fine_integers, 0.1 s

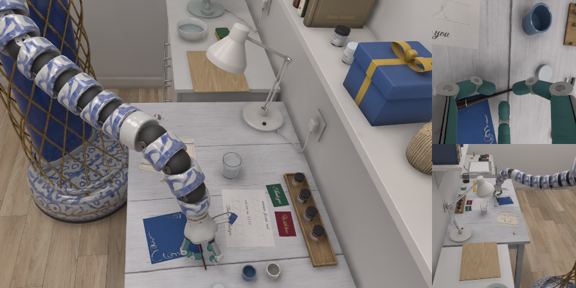R 989 -254 24, 37 -6 -93, 28 -95 17, 29, tips 0 -23 132, 19 11 133, -19 11 133. Camera 1215 -679 994, -35 59 -73, 79 60 10
98921,-25420,2358,29329,4661,5446,2884,0,-2261,13247,1926,1133,13272,-1924,1126,13267

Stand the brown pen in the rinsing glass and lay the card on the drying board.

98495,-25470,1723,29341,4797,5430,2891,0,-2282,13262,1866,1116,13240,-1866,1110,13237
